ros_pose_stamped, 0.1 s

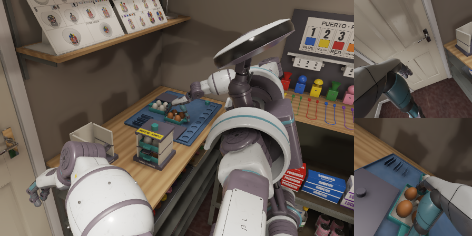R 503 -643 35, 0 0 -100, 97 -22 0, 119, tips 23 -28 144, 30 140 148, 6 139 149. L 548 417 304, 1 0 -100, -100 -1 -1, 119, tips 22 14 152, 30 -130 154, 6 -130 154. Base. Camera 99 837 931, 23 -83 -51, -95 -29 5
right_pose: {position: {x: 0.5034, y: -0.6431, z: 0.0347}, orientation: {x: -0.782, y: -0.623, z: 0.000, w: 0.000}}
right_gripper: {position: 0.1190}
right_thumb: {thumb_x: 0.0228, thumb_y: -0.0279, thumb_z: 0.1443}
right_index: {index_x: 0.0298, index_y: 0.1399, index_z: 0.1477}
right_middle: {middle_x: 0.0056, middle_y: 0.1392, middle_z: 0.1494}
left_pose: {position: {x: 0.5477, y: 0.4168, z: 0.3039}, orientation: {x: -0.709, y: 0.705, z: -0.003, w: 0.004}}
left_gripper: {position: 0.1190}
left_thumb: {thumb_x: 0.0215, thumb_y: 0.0136, thumb_z: 0.1519}
left_index: {index_x: 0.0299, index_y: -0.1296, index_z: 0.1536}
left_middle: {middle_x: 0.0058, middle_y: -0.1302, middle_z: 0.1545}
base: {forward: 0.0000, left: 0.0000, turn_left: 0.000}

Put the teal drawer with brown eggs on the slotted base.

right_pose: {position: {x: 0.5068, y: -0.6249, z: 0.0697}, orientation: {x: -0.782, y: -0.623, z: -0.001, w: -0.001}}
right_thumb: {thumb_x: 0.0214, thumb_y: -0.0094, thumb_z: 0.1503}
right_index: {index_x: 0.0290, index_y: 0.1183, index_z: 0.1543}
right_middle: {middle_x: 0.0057, middle_y: 0.1284, middle_z: 0.1517}
left_pose: {position: {x: 0.5471, y: 0.4173, z: 0.3043}, orientation: {x: -0.709, y: 0.705, z: -0.003, w: 0.004}}
base: {forward: -0.0001, left: 0.0001, turn_left: 0.000}
